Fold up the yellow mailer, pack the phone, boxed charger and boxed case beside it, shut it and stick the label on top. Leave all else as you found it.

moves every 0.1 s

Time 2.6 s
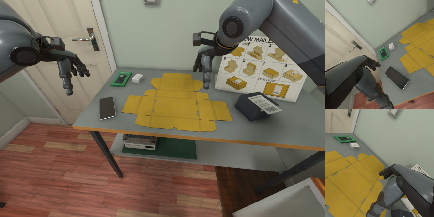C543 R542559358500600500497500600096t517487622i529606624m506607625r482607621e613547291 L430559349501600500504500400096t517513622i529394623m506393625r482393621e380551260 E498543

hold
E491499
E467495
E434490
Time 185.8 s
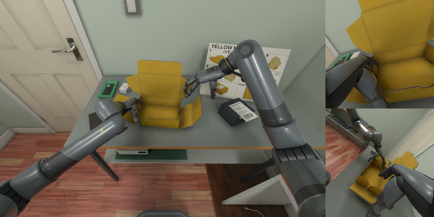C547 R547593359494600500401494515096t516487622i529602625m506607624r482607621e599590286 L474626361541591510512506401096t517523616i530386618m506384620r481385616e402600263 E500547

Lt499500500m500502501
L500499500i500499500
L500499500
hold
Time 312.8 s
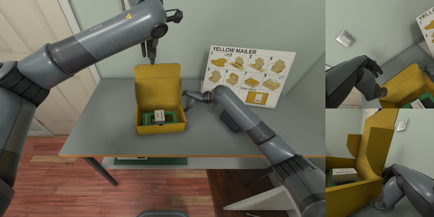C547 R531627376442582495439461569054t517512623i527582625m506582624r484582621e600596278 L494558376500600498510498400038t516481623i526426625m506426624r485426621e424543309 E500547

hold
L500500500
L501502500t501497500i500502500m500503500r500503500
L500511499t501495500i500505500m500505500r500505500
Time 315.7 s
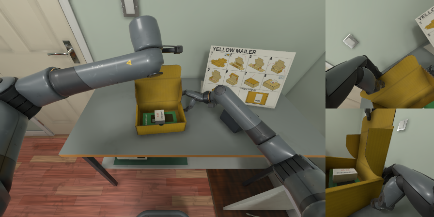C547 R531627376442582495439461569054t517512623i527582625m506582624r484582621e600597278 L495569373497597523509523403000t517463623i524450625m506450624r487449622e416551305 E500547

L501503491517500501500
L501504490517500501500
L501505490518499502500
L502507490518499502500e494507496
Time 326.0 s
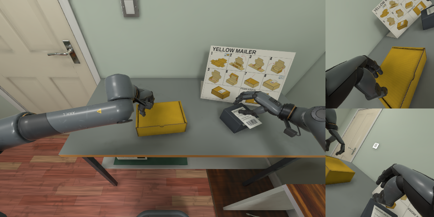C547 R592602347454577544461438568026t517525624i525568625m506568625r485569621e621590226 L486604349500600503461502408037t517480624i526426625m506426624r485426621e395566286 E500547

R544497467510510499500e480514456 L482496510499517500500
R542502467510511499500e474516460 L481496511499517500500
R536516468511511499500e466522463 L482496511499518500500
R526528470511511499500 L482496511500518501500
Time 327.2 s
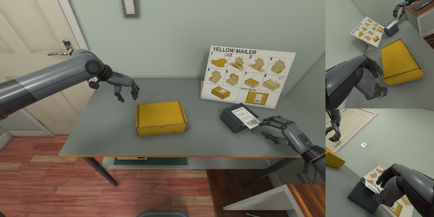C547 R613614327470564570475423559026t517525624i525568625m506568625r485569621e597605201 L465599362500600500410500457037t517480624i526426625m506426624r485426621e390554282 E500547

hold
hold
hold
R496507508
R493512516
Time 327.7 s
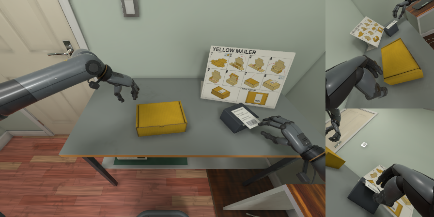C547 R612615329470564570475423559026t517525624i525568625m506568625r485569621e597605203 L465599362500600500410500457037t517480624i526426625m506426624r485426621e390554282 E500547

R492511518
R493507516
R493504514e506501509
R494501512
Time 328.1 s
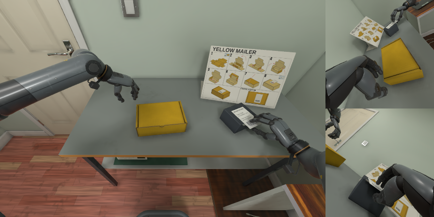C547 R609618336469564570475423559026t517525624i525568625m506568625r485569621e599607208 L465599362500600500410500457037t517480624i526426625m506426624r485426621e390554282 E500547

R497501506
R499500502
hold
hold
hold
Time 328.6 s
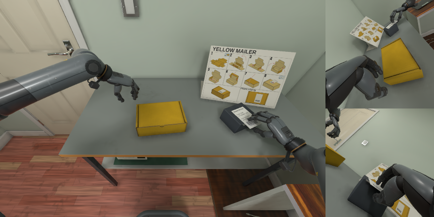C547 R608619338470564570475423559026t517525624i525568625m506568625r485569621e599607209 L465599362500600500410500457037t517480624i526426625m506426624r485426621e390554282 E500547

hold
hold
R501500499
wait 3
Rt500506500i499494500m500495500r500495500
hold
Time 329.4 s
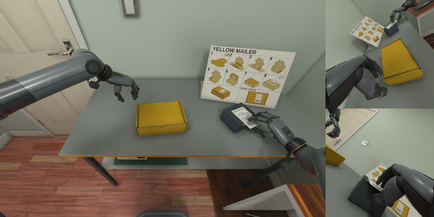C547 R608619338470564570475423559024t517526624i525567625m506567625r486568621e599607209 L465599362500600500410500457037t517480624i526426625m506426624r485426621e390554282 E500547

Rt500506500i499494500m500495500
Rt500505500i499494500m500495500r500495500
Rt500505500i499494500m500495500r500495500
Rt500505500i500497500m500495500
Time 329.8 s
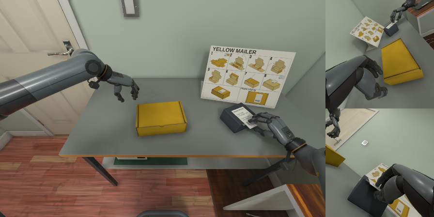C547 R608618338470564570475423559011t517533624i525560626m506561625r486561621e599607209 L465599362500600500410500457037t517480624i526426625m506426624r485426621e390554282 E500547

Rt500505500i500499499m500500499r500495500
Rt500506499m500501499r500495500
Rt500503499i500495499m500497499r501494500
Rt500506497i499491498m500496499r500498500
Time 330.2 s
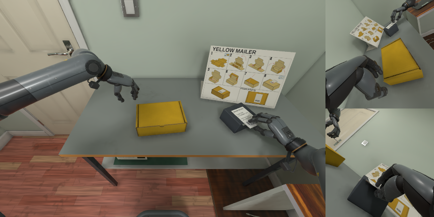C547 R608618338470564571475423559007t517537624i525560625m506561624r487557621e599607209 L465599362500600500410500457037t517480624i526426625m506426624r485426621e390554282 E500547

R499501501t500505498r500498499
Ri499494498r500497499
Rr500498499
hold
R500502500
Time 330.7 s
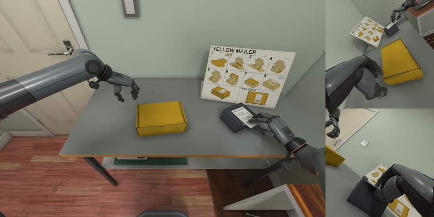C547 R608618338470564571475423559003t517538623i524557625m506559624r487556621e599607209 L465599362500600500410500457037t517480624i526426625m506426624r485426621e390554282 E500547

Rt501504499i499494498
Rt501505499i499493498m500497500
Rt501506498m500497499
Rt501507498i499492497r500498499
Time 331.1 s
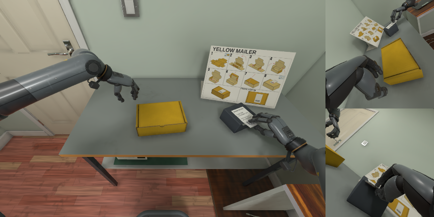C547 R608618338470564571475423559002t517540622i524557625m506558624r487556621e599607209 L465599362500600500410500457037t517480624i526426625m506426624r485426621e390554282 E500547

Rt501507498i499491497m500496499r500497499
Rm500496498
Rt501508497i499490496
Rt501508497i499489496m500495498
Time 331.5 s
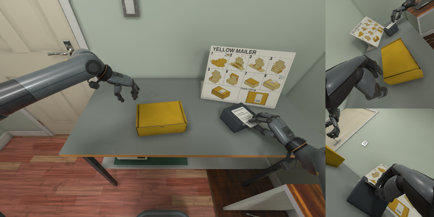C547 R608618338470564571475423558000t517541622i524557625m506558624r487555621e599607209 L465599362500600500410500457037t517480624i526426625m506426624r485426621e390554282 E500547

R501502499t501509497r500496499
R502500497
R502498495
R503496494r500496498
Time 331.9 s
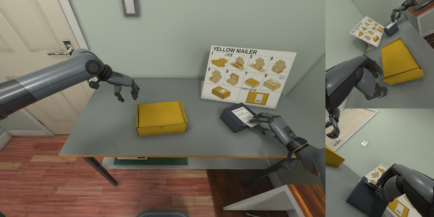C547 R608617337469564571475423559000t517541622i524556625m506557624r487555621e600607208 L465599361500600500410500457037t517480624i526426625m506426624r485426621e390553281 E500547

R503496494t502509497i499489496m500495498r500495498
R503497494 L501499498
Rt502510497r500497499
hold
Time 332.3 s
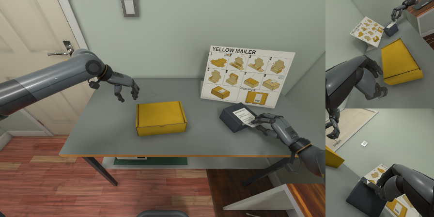C547 R609616336470564570475423559000t517541623i524554624m506555623r487553620e600606208 L465599362500600500410500457037t517480624i526426625m506426624r485426621e390554282 E500547

Ri499492497
hold
R500500500500499500500 L499500500
R501496497t501512496r500497499
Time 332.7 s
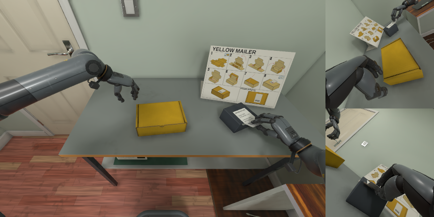C547 R609616336469564570474423559000t517541623i524554624m506555623r487553620e600606207 L465599362500600500410500457037t517480624i526426625m506426624r485426621e390554282 E500547

R502489494
R503480492i499491497r500499500
R501472494499500499500 L500499499
R495467499496498498500e521478494
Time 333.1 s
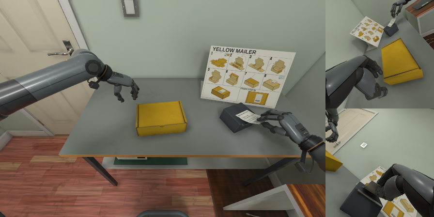C547 R609606333470566569473425560000t517542623i524553625m506555624r487551620e602603205 L465599362500600500410500457037t517480624i526426625m506426624r485426621e390554282 E500547

R487464503493496496500
R479465505489495494500
R471466507487494493500
R464473508488494493500
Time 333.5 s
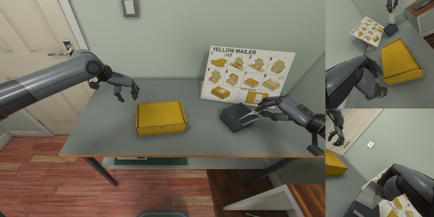C547 R599592336471579554461439569000t517542623i524553625m506555624r487551620e617587206 L465599362500600500410500457037t517480624i526426625m506426624r485426621e390554282 E500547

R457480509490495494500
R452490509493496496500
R450496510496497498500e517474523
R449498510496498498500e515479528
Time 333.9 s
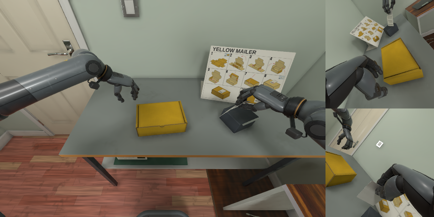C547 R578588340474586544454449573000t517542623i524553625m506555624r487551620e627573215 L465599362500600500410500457037t517480624i526426625m506426624r485426621e390554282 E500547

R448499510496498498500
R447499510496498499500
R448499510496498499500
R448499510496498498500
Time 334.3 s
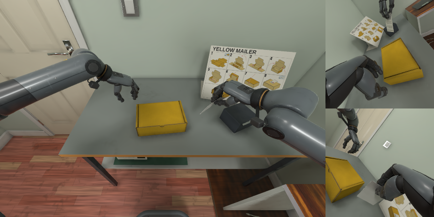C547 R556588344476590537450456575000t517542623i524553625m506555624r487551620e631569233 L465599362500600500410500456037t517480624i526426625m506426624r485426621e390554282 E500547

R448500510497498499500e492519551
R450501509501502501500
R450503508506506503500
R453503507510509504500t502510496m500495498
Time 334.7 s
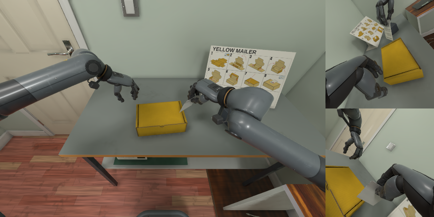C547 R534589348477588542455452575000t517542623i524553625m506555624r487551620e623584253 L465599362500600500410500457037t517480624i526426625m506426624r485426621e390554282 E500547

R459503506512511505500
R461503505513512506500
R461504505513513506500
R462504505513513505500e446538501
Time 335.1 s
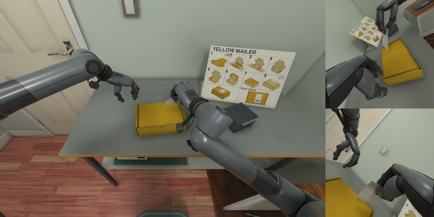C547 R517591351480576562474435572000t517541623i524553625m506555624r487551620e601608258 L465599362500600500410500457037t517480624i526426625m506426624r485426621e390554282 E500547

R462504505513512505500e449529499
R467504505511510504500e456521498
R473503503509508504500e465514498
R485501501505504502500e482507499
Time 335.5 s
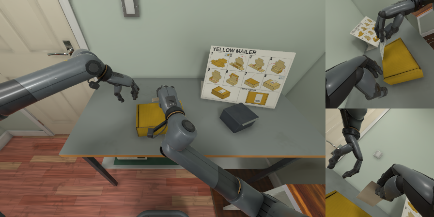C547 R504592353486565575488424564000t517541623i524553625m506555624r487551620e582618258 L465599362500600500410500457037t517480624i526426625m506426624r485426621e390554282 E500547

hold
hold
hold
hold
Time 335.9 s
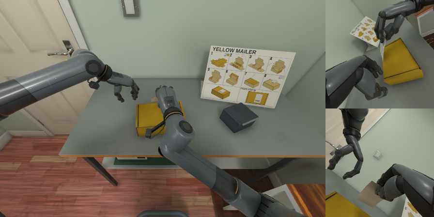C547 R503592354486565575488424563000t517541623i524553625m506555624r487551620e580618258 L465599362500600500410500457037t517480624i526426625m506426624r485426621e390554282 E500547

hold
R498510501500506500500
R496519500500512500500
R496520497501509500500
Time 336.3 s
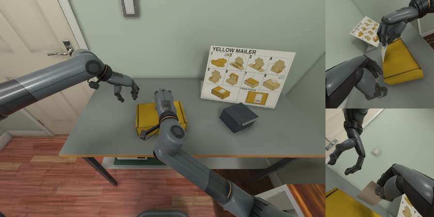C547 R502597353494564576494424564000t517541623i524553625m506555624r487551620e576620256 L465599362500600500410500456037t517480624i526426625m506426624r485426621e390554282 E500547

R498518495
R501517492501500500500
R503515490502500501500 L504500500
R502515490504500501500e511499490 L518503500500502500500
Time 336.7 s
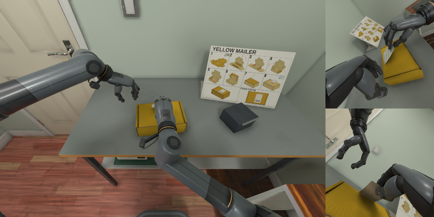C547 R503604350494562578496422562000t517541623i524553625m506555624r487551620e577621251 L466599362500600500410500457037t517480624i526426625m506426624r485426621e390554282 E500547

R500515489504500500500e511499492 L533507500500504500500
R501516490504500500500 L545510501500506501500
R502514492505500501500 L551510501500506501500
R502514493505500501500 L552510501500506500500
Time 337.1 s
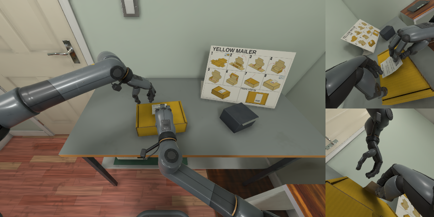C547 R503610346494556583496417556000t517541623i524553625m506555624r487551620e581620247 L486603362499600499406499465037t517480624i526426625m506426624r485426621e399558292 E500547

R501513493504500500500 L551512500500506499500
R501508496503500500500 L542515500501505500500e526507519
L530518500501503500500
L517519500
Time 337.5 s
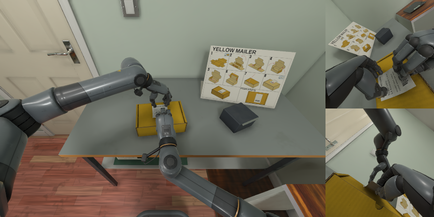C547 R503613344494553585496415553000t517541623i524553625m506555624r487551620e583620246 L503611362499600500404499471037t517480624i526426625m506426624r485426621e411563300 E500547

L505519500
L499516499
L498512500
L498512500m500499501
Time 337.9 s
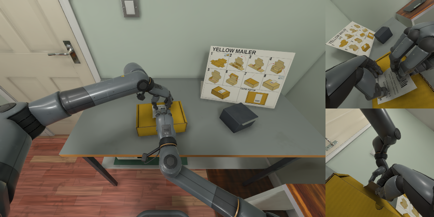C546 R504613345494553585496415553000t517541623i524553625m506555624r487551620e584620247 L504614363500600501404500471037t517481624i526427624m506427624r485426621e412565301 E500547

R499500500 L498512500499501500500
Li500499500
Lm500498502
Rt501508497i500494497m500496498 Lm500497502
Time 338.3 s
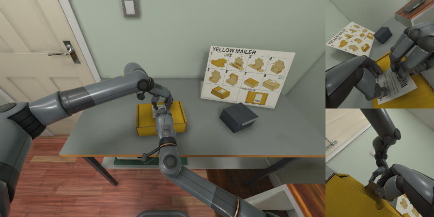C546 R503613345494553585496415553000t517541623i524553625m506555624r487551620e583620247 L504614363500600501404500471037t517481624i526426624m506427624r485426621e412565301 E500547

R500497501t500503499i500498499m500499499
R500495501t500499500i500501500m500501500 Lt500499500
R500496502t500499500i500501500m500502500r500502500 Lm500496502
R500496502t500498500i500502500m500502500r500503500
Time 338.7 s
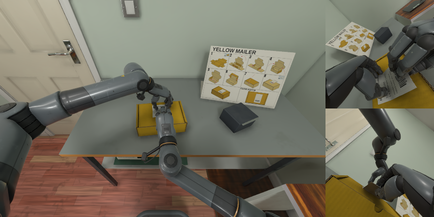C546 R504612345494553585496415553000t517539623i524554624m506556624r487552620e583620247 L504614363500600501404500472038t517481623i526426624m506427624r485426621e412565301 E500547

R500496502t500498500i500503500m500503500r500504500
R500497503t500495499i501508500m500506500r499508500
R500497503t500487500i501512501m500511501r499512501 Lt500499500m500495503
Rt500485500i501511500r499512501
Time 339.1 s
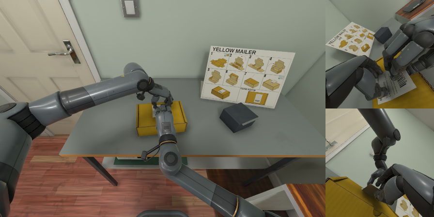C546 R504611346494553585496415553018t516530623i525563625m506564624r486562621e583620247 L504614363500600501404500472038t517481623i526426624m506427624r485426621e412565301 E500547

R500498500t500487500
R500499498t501492499 Lm500494502
R500499496 Lt500498500
R500500494t501499499
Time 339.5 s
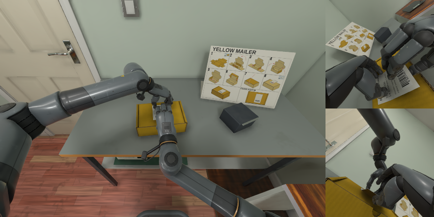C547 R504610345494553585496415552032t517520623i525568624m506568625r486568621e583620247 L504614363500600501404501472038t517481623i526426624m506428624r485426621e412565301 E500547

R500499493t501501500 Lm500493503
R500499493t501502500
R500499494t501503500 Lm500492503
R500499495t500503500
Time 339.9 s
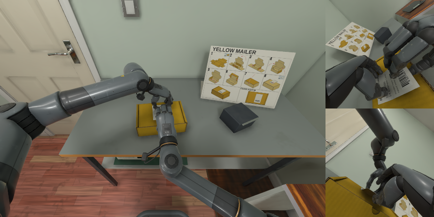C546 R504610344494552585496415552029t517522623i525568624m506568625r486568621e584620246 L504614363500600501404501472038t517481623i526426624m506427624r485426621e412565301 E500547

R500499494t500503500
R500499493 Lt499498500m500491503
R500499492t500502499 Lt499498501
R500499491t500502499
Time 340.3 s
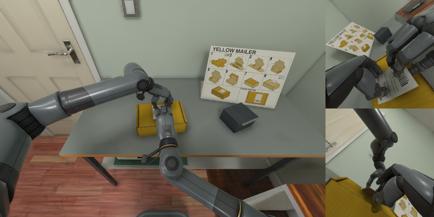C546 R504610342494552585496415552026t517525623i525568624m506568625r486568621e584620245 L504614363500600501404501472037t517480624i526426624m506427624r485426621e412565301 E500547

R501500493 Lm500491503
R501502497t499500500
Lt499500500
hold
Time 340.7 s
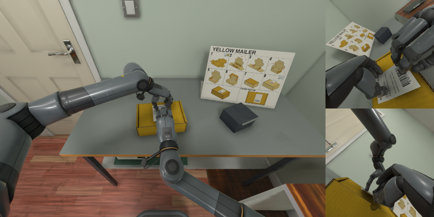C546 R504610340494553585496415553026t517525623i525568624m506568625r486568621e585620243 L504614363500600501404501471037t517479624i526426624m506426625r485426621e412565301 E500547

hold
hold
Lt498501499
R501502504
